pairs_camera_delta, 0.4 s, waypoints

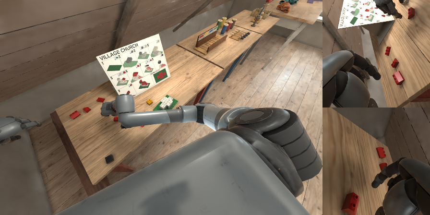R -270 36 614, -10 21 97, -99 -7 -9, 35, tips 16 11 124, 27 81 125, 6 44 75, -13 40 67. L -550 92 439, -39 16 91, -60 71 -38, 37, tips 17 -10 124, 27 -83 125, 6 -44 75, -13 -40 67. Camera 602, 0 -54 -84

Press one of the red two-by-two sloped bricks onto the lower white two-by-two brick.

R: position x=-3 y=+7 z=+11 rotation rx=-0.8 ry=-0.3 rz=-1.1 grip=+1 thumb thumb_x=+0 thumb_y=+0 thumb_z=+0 index index_x=+0 index_y=+0 index_z=+0 middle middle_x=+0 middle_y=+0 middle_z=+0 ring ring_x=+0 ring_y=+0 ring_z=-1 | L: position x=+1 y=+0 z=+0 rotation rx=+0.0 ry=+0.0 rz=+0.0 grip=+1 thumb thumb_x=+0 thumb_y=+0 thumb_z=+0 index index_x=+0 index_y=+0 index_z=+0 middle middle_x=+0 middle_y=+0 middle_z=-1 ring ring_x=+0 ring_y=+0 ring_z=+0
